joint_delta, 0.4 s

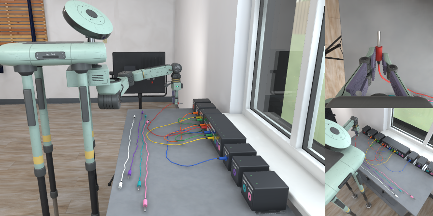R joints -74 96 83 73 -94 -98 3, 712 373 84, 0 0 -100, -4 -100 0, 12. Torso joints 591. Base. Camera 155 -1431 597, 24 93 -29, 97 -25 0

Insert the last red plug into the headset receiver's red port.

R585488526378517522621488 T499 B500500500
